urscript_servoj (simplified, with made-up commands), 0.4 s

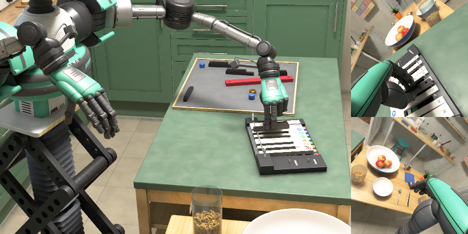R joints 55 94 -23 127 -92 81 -145, 402 -332 339, 1 0 -100, 100 1 1, 96, tips 15 -12 123, 21 106 124, 4 106 125, -13 107 122, -28 104 102. L joints 83 53 -94 64 125 -52 -67, 592 302 68, 7 -1 -100, -48 87 -4, 6, tips 15 -37 124, 23 -58 125, 6 -58 125, -10 -42 56, -22 -42 51. Torso joints 300. Base. Camera 1086 -1215 915, -42 78 -46, 89 45 -4
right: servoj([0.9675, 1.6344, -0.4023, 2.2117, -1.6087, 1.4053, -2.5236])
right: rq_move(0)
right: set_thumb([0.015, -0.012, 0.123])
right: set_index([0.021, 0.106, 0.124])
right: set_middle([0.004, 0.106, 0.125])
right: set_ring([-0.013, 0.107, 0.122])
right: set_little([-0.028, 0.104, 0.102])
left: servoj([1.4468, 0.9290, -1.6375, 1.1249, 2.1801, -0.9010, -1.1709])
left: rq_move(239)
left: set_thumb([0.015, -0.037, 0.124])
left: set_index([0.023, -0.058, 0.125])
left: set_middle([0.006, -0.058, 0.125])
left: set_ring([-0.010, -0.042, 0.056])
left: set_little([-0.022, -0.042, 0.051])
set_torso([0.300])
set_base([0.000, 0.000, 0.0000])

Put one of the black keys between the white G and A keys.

right: servoj([0.9659, 1.6353, -0.4044, 2.2129, -1.6101, 1.4023, -2.5227])
left: servoj([1.4391, 0.9281, -1.6703, 1.1312, 2.1930, -0.8536, -1.1943])
left: rq_move(255)
left: set_thumb([0.017, -0.053, 0.118])
left: set_index([0.022, -0.050, 0.122])
left: set_middle([0.006, -0.049, 0.121])
left: set_ring([-0.010, -0.042, 0.057])
left: set_little([-0.021, -0.041, 0.051])
set_torso([0.301])
set_base([0.000, 0.000, 0.0001])
